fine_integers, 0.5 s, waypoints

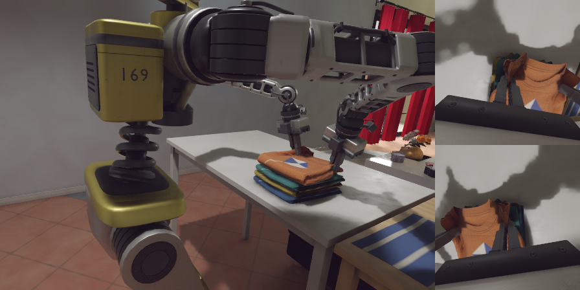R 554 -64 853, 18 28 -94, 4 -96 -27, 5. L 553 92 852, 19 -21 -96, -2 -98 21, 6. Base. Camera -197 -565 1130, 51 81 -28, 86 -51 6
55429,-6411,85257,-28497,-175,-2704,466,55272,9211,85203,29203,-2,2765,607,0,0,0

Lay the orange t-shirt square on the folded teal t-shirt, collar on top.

55293,-6652,84371,-28546,-66,-2138,0,55180,9412,84331,29219,157,2169,634,0,-2,-2
